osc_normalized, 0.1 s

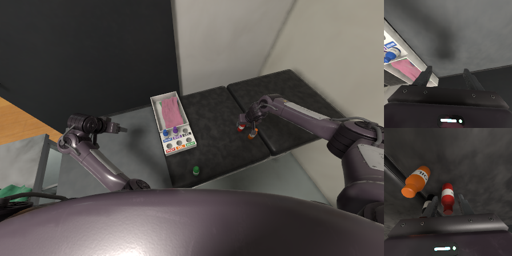R 587 -307 67, 26 0 -97, 1 100 0, 49. L 482 389 174, 42 -4 -91, 9 100 0, 78. Base. Camera 124 0 778, 52 1 -85, 1 -100 0

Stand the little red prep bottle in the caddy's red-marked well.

[0.000, 0.000, 0.000, 0.000, 0.000, 0.000, 0.17, 0.000, 0.000, 0.000, 0.000, 0.000, 0.000, -0.42, 0.000, 0.000, 0.000]
